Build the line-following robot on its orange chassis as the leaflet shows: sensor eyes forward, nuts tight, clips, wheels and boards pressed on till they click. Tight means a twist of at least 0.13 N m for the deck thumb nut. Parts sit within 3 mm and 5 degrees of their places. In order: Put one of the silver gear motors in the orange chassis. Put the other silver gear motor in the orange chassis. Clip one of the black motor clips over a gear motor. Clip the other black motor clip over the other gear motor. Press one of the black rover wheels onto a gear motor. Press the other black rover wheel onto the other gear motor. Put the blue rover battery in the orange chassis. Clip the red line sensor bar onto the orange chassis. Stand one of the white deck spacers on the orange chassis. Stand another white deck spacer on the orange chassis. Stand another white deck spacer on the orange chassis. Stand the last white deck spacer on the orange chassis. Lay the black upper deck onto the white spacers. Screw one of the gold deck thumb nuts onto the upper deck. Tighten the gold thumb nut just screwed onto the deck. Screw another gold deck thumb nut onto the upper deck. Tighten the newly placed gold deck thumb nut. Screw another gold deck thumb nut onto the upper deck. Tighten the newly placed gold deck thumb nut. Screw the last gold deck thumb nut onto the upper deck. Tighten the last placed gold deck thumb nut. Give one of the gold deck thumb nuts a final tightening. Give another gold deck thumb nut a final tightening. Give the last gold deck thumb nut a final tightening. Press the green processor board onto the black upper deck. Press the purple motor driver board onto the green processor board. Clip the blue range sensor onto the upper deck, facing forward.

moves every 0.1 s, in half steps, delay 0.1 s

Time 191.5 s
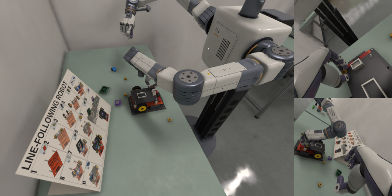C547 R480604464496594466488466407027t517518606i516576607m506544574r490540566l478539559e549555548 L514646410500600501401500490009t516467624i523444624m506441624r490457556l478458551e538587345

L500500504498620499500
L500500504497588501500
L502500505496542500500t495486495
L501500503
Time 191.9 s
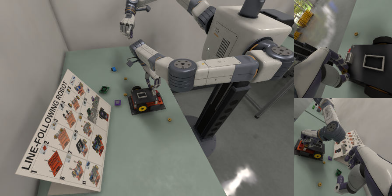C547 R480604464496594466488466407027t517518606i516576607m506544574r490540566l478539559e549555548 L514646410500600501417499556009t516467624i523444625m506440624r490457556l478458551e535585359

L501500503498502499500
hold
L503500503
Lt497491497i500503499m500507497
Lt499498500i500501500m500502500
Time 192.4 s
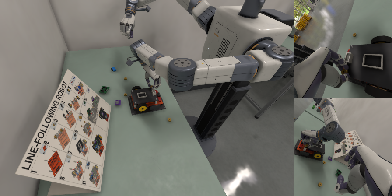C547 R480604464496594466488466407027t517518606i516576607m506544574r490540566l478539559e549555548 L514646410501600500418500558010t515467624i523444625m506440625r490457556l478458551e535585360

Lt500501500i500498500m500498500
Lt500503500i500496500m500496500
Lt499505500i500492500m500494500r500501501l500500501
Lt499506500i500491500m500495500r500502504l501502503
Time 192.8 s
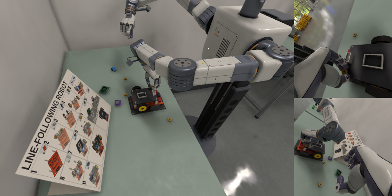C547 R480604464496594466488466407027t517518606i516576607m506544574r490540566l478539559e549555548 L514646410501600501419500558014t516469624i524441625m506438625r490457556l478458551e535585360

Lt499503500i499492500l501503504
Lt500501500i500494501r500501507l500501504
Li500495501r500501505l500500502
Li501495501r500501504l500500502
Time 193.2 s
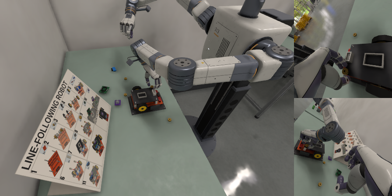C547 R480604464496594466488466407027t517518606i516576607m506544574r490540566l478539559e549555548 L514646410501600500419500558025t515474624i523434624m506433625r490459561l479461555e535585360

L501500498500486500500r500500502e500494496
L502500501499444502500r500500502l500500502
L502500501501404503500e504508456
L500502500502388501500i500502500l501500502e508502438
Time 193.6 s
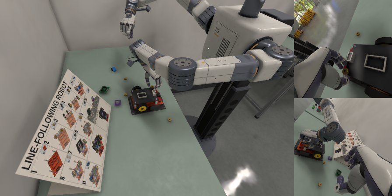C547 R480604464495594466488466407027t517518606i516576607m506544574r490540566l478539559e549555548 L514646411500600500410500544027t515474624i524430625m506433625r490460565l478461557e535585359

L498500499503384499500i500503500
L500498500501382498500i500503500
L502498501500384500500l500500501
L500500500502382501500e545512395
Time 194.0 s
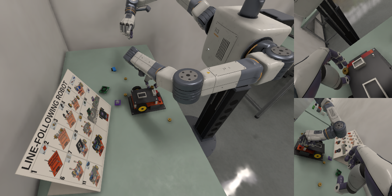C547 R480604464496594466488466407027t517518606i516576607m506544574r490540566l478539559e549555548 L514646411500600500406500465026t515474624i524432625m506433625r490460566l479461559e539587344

L500500500502384501500
L500500500502384501500e547484409
L499498502502390501500
L499498502504410502500e528438447
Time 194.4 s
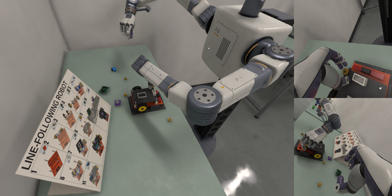C547 R480604464496594466488466407027t517518606i516576607m506544574r490540566l478539559e549555548 L514646411500600499464499407025t515474624i524433625m506433625r490460566l479461560e548587324

L501498503501426503500e512412473
L500498500501434503500e506406492
L502500501502436501500
L503500499501438498500e502458501
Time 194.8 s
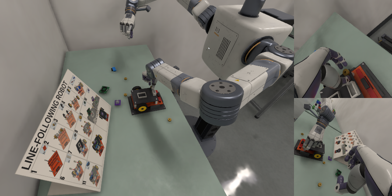C547 R480604464495594466488466407027t517518606i516576607m506544574r490540566l478539559e549555548 L514646411499600499521499402025t515474624i524433625m506433625r490460566l479461560e551572318

L502498501500442500500
L500500500500440500500
L500502500500430500500
L497498501500416500500
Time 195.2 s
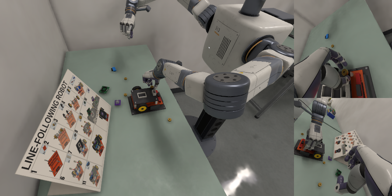C547 R480604464496594466488466407027t517518606i516576607m506544574r490540566l478539559e548554548 L514646411500600499560499420025t515473624i524433625m506433625r490460566l479461560e551568317

L497500501501402503500e478548530
L497500501499392502500
L497500501499386502500
L499498502500384500500e454534593
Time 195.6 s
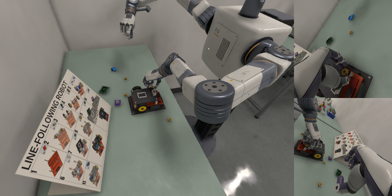C547 R480604464496594466488466407027t517518606i516576607m506544574r490540566l478539559e549555548 L514646411500600500597500474025t515473624i524433625m506433625r490460566l479461560e547578323

L500500500498396499500
L501500498496436500500
L503502499
hold
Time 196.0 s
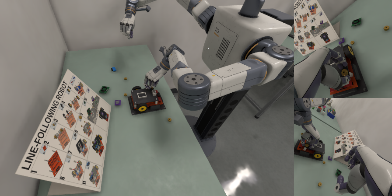C547 R480604464496594466488466407027t517518606i516576607m506544574r490540566l478539559e549555548 L514646411500600500591500540025t515473624i524433625m506433625r490460566l479461560e540585338

hold
hold
hold
Lt500496500i500505500m500504500
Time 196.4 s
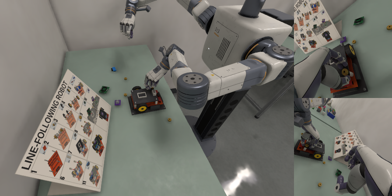C547 R480604464496594466488466407027t517518606i516576607m506544574r490540566l478539559e549555548 L514646410500600499591501542025t515473624i524433625m506433625r490460566l479461560e540585339

hold
Lt500496500i500505500m500504501
Lt500496500i500505500m500504500
Lt500496500i500505500m500504500
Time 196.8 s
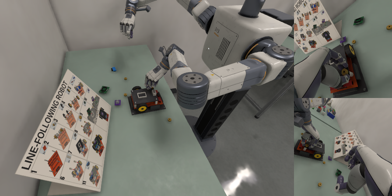C547 R480604464496594466488466407027t517518606i516576607m506544574r490540566l478539559e549555548 L514646411500600499591500542017t515470624i524438625m506437625r490460566l479461560e540585339

Lt500501500i500506500m500505500
Li500506500m501500500
Li500506500
Lt500493498i499503498m500503498l500500499
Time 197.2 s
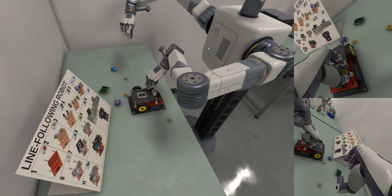C547 R480604464496594466488466407027t517518606i516576607m506544574r490540566l478539559e549555548 L514646410500600499591501542014t515470625i524443626m506439626r490460566l479461560e540585339

Lt501487497i498504498m499507498r500500497l500500497
L502500501501514498500i498504497m499506498l501500497
L500500500501558498500t501488497i498506498m499506498r500500497
L500500500502602501500i499507497m500507497r500500497l501499498e536466413
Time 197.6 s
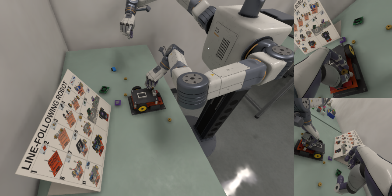C547 R480604464496594466488466407027t517518606i516576607m506544574r490540566l478539559e549555548 L514646411500600499592500539011t515468624i524444626m506439626r490460564l479461557e540585338

L501500498502622501500t500488497i499506498l501500498
L501500498502622501500t499486496m500507497r500500497l500500498e546454416
L499500497502606501500t499485495m499508497r500500497l500500498
L498500499500594500500t499484494i498506497m499509496l500500498e523444469
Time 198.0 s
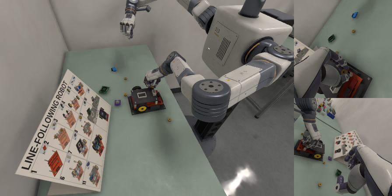C547 R480603464495594466488466407027t517518606i516576607m506544574r490540566l478539559e549555548 L514646411500600499593499462009t517467624i524446625m506440625r490460561l479460555e548577321

L498500499500584500500r500499497l500499498e510430493
L496500498503570499500t498485495i499505498l500499498
L496500498503556499500
R500500500 L494498499502552501500t497485495r499499499l500499499e499496502
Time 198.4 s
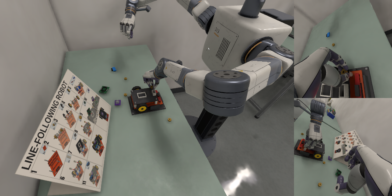C547 R480604464495594466488466407027t517518606i516576607m506544574r490540566l478539559e549555548 L515646411500600499555499416008t517466624i523446624m505440625r491459557l479459552e551565319

L495500502502552501500e500548489
L496500500500560500500e501596483
L496500500500570500500i499504499r500498499e503622493
L495500502503578499500e494616517
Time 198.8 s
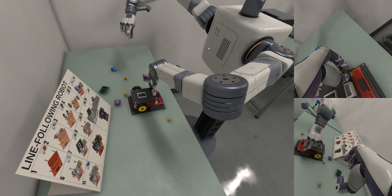C547 R480603464495594466488466407027t517518606i516576607m506544574r490540566l478539559e549555548 L515646411500600499519499402008t517467624i524447624m505441625r490459556l478458551e551572318

L495500502501592498500
L495500502500610500500t495484494
L496500505500620500500
L496500505501626498500
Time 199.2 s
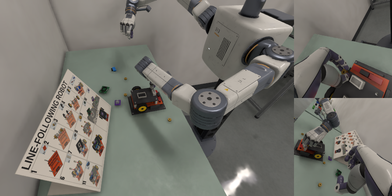C547 R480603464495594466488466407027t517518606i516576607m506544574r490540566l478539559e549555548 L515646410499600499456499410008t517467624i524446625m506441625r490457556l478458551e547589325

L498500505501628498500e452484612
L499500506501628498500
L499500506498626499500e468474606
L501500507498628499500
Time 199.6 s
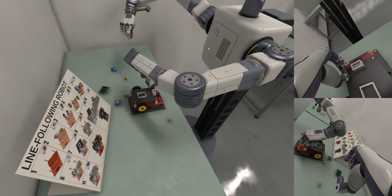C547 R480604464496594466488466407027t517518606i516576607m506544574r490540566l478539559e549555548 L514646410499600501403500477008t516466624i524446625m506441625r490457556l478458551e538587345

L503498508498598499500t494484494i499504498
L503500508498552499500
L503500508
hold
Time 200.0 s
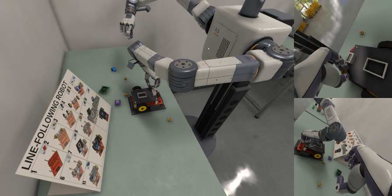C547 R480604464496594466488466407027t517518606i516576607m506544574r490540566l478539559e549555548 L514646410500600500409500542008t516466624i524446625m506440625r490457556l478458551e535584358

hold
Lt496489496i499502499m500508496
Lt498496499i500501500m500503499
L504498506t500501500i500499500m500499500
Lt500503500i500497500m500497500
L504498506t499505500i500495500m500495500
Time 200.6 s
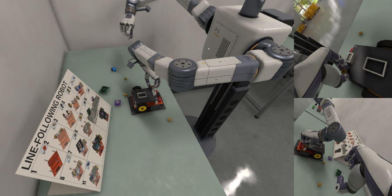C547 R480604464496594466488466407027t517518606i516576607m506544574r490540566l478539559e549555548 L514646410500600500410500543010t516467624i525445625m506439625r490457556l478458551e535584359

Lt499507500i501489500m500494500r500502504l500501501
Li500489500m500497500r500501504l501502505
Lt500502500i499492500r500502507l500501504
Lt500499500i499498500l500501503
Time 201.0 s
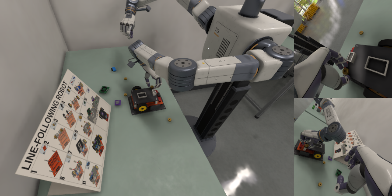C547 R480604464495594466488466407027t517518606i516576607m506544574r490540566l478539559e549555548 L514646411500600500410500543025t515474624i525434625m506433625r490459559l478460553e535584359

Li499501500r500500503l500500502
L500500500500492500500r500500502
L500500500500450500500i500501500r500500502l500500502
L500502500500406500500m501500500r500500502
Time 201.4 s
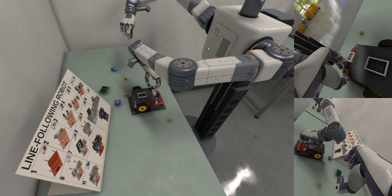C547 R480604464496594466488466407027t517518606i516576607m506544574r490540566l478539559e549555548 L514646411500600500409500542025t515473624i524432625m506433625r490459564l478460557e535585359

L499502497500380500500r500500502l500500502e518522420
L501500498502374501500
L500500500502374501500l501500501e537514392
L502500501503376499500
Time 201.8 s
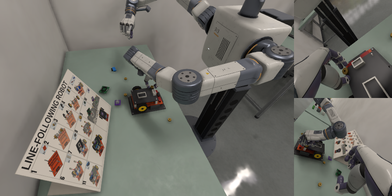C547 R480604464496594466488466407027t517518606i516576607m506544574r490540566l478539559e549555548 L514646411499600499406499467025t515473624i524433625m507433625r490459566l478460559e539589344

L500498500503374499500e550498393
L500500500502378501500
L500498500502392501500e543472423
L503498503504410502500e528438447
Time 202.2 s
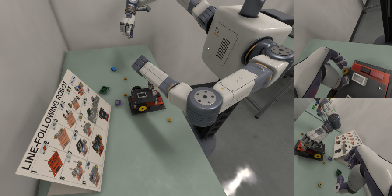C547 R480604464496594466488466407027t517518606i516576607m506544574r490540566l478539559e549555548 L514646410500600499466499406025t515473624i524433625m507433625r490459566l479460559e548589324

Re500498500 L501498503502418501500e510396474
L500500500502426501500e504394491
L500500500502434501500e503438497
L502500501500440500500
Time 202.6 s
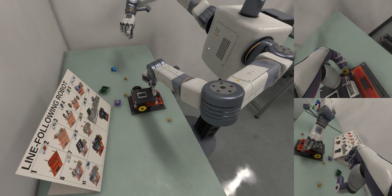C547 R480604464496594466488466407027t517518606i516576607m506544574r490540566l478539559e549555548 L514646411500600499526499403024t515473624i524433625m507433625r490459566l479460559e551572317

L503500499500440500500
L503500499500430500500
L497498501502420501500
L496498500502412501500
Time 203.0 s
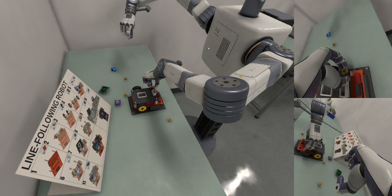C547 R480604464496594466488466407027t517518606i516576607m506544574r490540566l478539559e549555548 L514646410500600499565499424024t515473624i524433625m507433625r490459566l479460559e552571317

L497500501500400500500
L499500502498386499500e455542576
L499500502497374501500
L499500502497378501500e453538606
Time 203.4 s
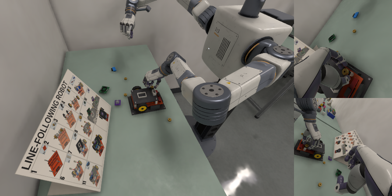C547 R480604464496594466488466407027t517518606i516576607m506544574r490540566l478539559e549555548 L514646410501600501599499484024t515473624i524433625m507433625r490459566l479460559e547581324

L500500500497420501500
L501500498497466501500
L502500496498492499500
hold
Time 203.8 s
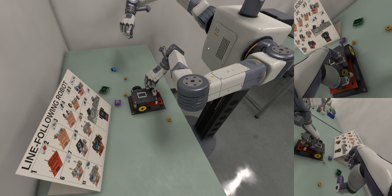C547 R480604464496594466488466407027t517518606i516576607m506544574r490540566l478539559e549555548 L514646411499600500591501541024t515473624i524433625m507433625r490459566l479460559e541587338

hold
Lt500496500i500504500m500505500
hold
Li500504500m500505500
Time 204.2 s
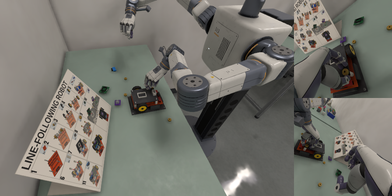C547 R480604464496594466488466407027t517518606i516576607m506544574r490540566l478539559e549555548 L514646410500600500591500542023t515472624i524434625m507434625r490459566l479460559e541587338

Lt500499500i500504500m500505500
Lt500502500i500504500m500505500
Li500504500m500506500
Li500504500m499500499
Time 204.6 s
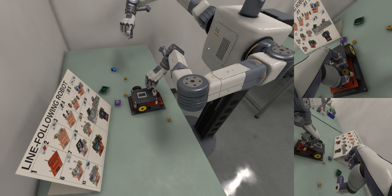C547 R480604464495594466488466407027t517518606i516576607m506544574r490540566l478539559e549555548 L514646410500600500591500542016t515471624i524439625m507440626r490459566l479460559e541587338

Li500504500
Li500505500
Lt500498500i499501500m500502500
Lt500491498i498503498m500505498r500500498l500500499
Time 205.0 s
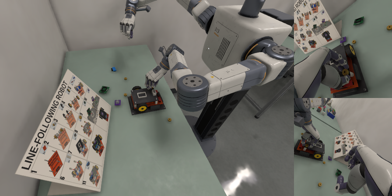C547 R480604464496594466488466407027t517518606i516576607m506544574r490540566l478539559e549555548 L514646410500600500591500542015t515472624i525443626m506440625r490459566l479460559e541587338

Lt501485496i498506497m500508497r500500497l500500497
Lt501489497i499506498m500506498
Lr500500497l501500498
L500500500500522500500r500500497l501499498
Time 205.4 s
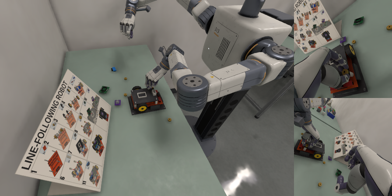C547 R480604464496594466488466407027t517518606i516576607m506544574r490540566l478539559e549555548 L514646410500600500591500542012t515469624i524443625m506441625r490459564l479460557e541587338

L499502502500568500500m500506497l501499498
L500502500500608500500r500500497l500500498e538462410
L503502499501624498500i499504498l500500498
L502502501501618498500t500488497i499505498r500500497l500500498e544454421
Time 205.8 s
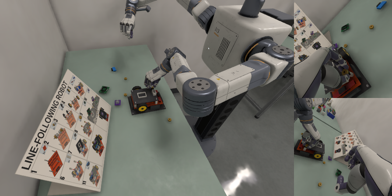C547 R480604464495594466488466407027t517518606i516576607m506544574r490540566l478539559e549555548 L514646411500600499600500501011t516470624i524444625m507442625r490459561l479460554e544583329

L502502501502602501500t500487496i498507497m499507497l500499498
L502502501502590501500t500485496r500499498e519442473
L501500498501580498500l500499499
L499500497501568498500r499499499l500499499
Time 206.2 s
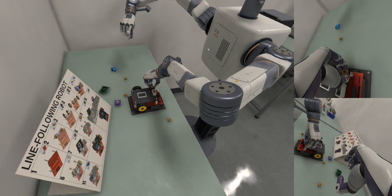C547 R480603464496594466488466407027t517518606i516576607m506544574r490540566l478539559e549555548 L514646411500600499573500431011t516469624i523443625m506442625r490459558l479459552e551573317

L498502499503558499500m500508497r499499499
L496500500502556501500e499508502
L496500500500558500500e501562492
L498502499501568498500e501604492
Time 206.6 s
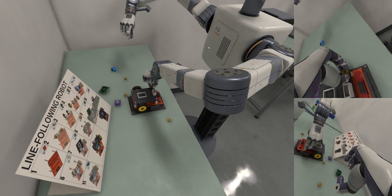C547 R480604464495594466488466407027t517518606i516576607m506544574r490540566l478539559e549554548 L514646411499600500535500406011t516469624i523443625m506442625r490458557l478458551e551565318

L500502500501576498500t498485495m500507497r500499499e499622506
L500502500501584498500e492612527
L500502500499598497500
L500502500499614497500
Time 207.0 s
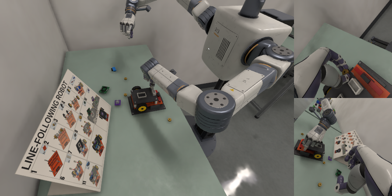C547 R480603464495594466488466407027t517518606i516576607m506544574r490540566l478539559e549555548 L514646411499600500484500401011t517469624i523443625m507442625r490457556l478458551e551587319

L499502502499624497500
L499502502499628497500e448490612
L499502502498628499500e454474613
L499500502498626499500
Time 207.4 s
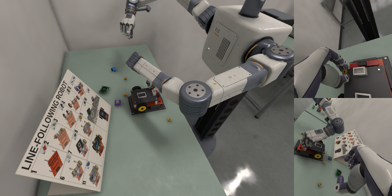C547 R480604464495594466488466407027t517518606i516576607m506544574r490540566l478539559e549555548 L514646410499600501415500447011t516469624i523443625m507442625r490457556l478458551e541590338

L499500502498626499500
L501502503496618498500
L500500504496576498500
L500500504498532499500
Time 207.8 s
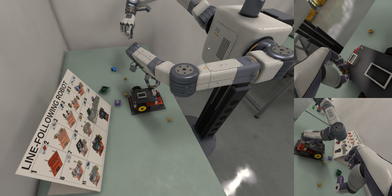C547 R480604464496594466488466407027t517518606i516576607m506544574r490540566l478539559e549555548 L514646410500600501405499531011t516469624i523443625m507442625r490457556l478458551e536587356

hold
Lt497486495i499507498m499508496
hold
Lt499493498i499504499m499504498
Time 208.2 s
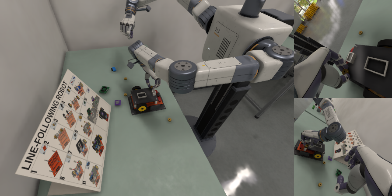C547 R480604464495594466488466407027t517518606i516576607m506544574r490540566l478539559e549555548 L514646410500600501410500544011t516468624i524443625m507442625r490457556l478458551e536586358

Lt501500500i499500500m501500500
L503500503t500502500i500498500m501498500
Lt500504500i500496500m501496500
L501500503t499506500i500492499m500492500r500501502l500501501
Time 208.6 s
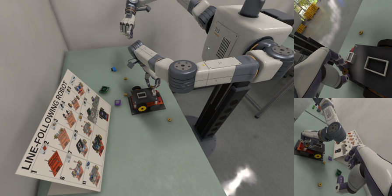C547 R480604464495594466488466407027t517518606i516576607m506544574r490540566l478539559e549555548 L514646410500600501410500544014t517470624i524441626m507440625r490457556l478458551e536586358

Lt499505500m499494500r500503503l501502505
Lt499501500i500495500r500502506l500501503
Lr500501504l501502505
Ll500501504
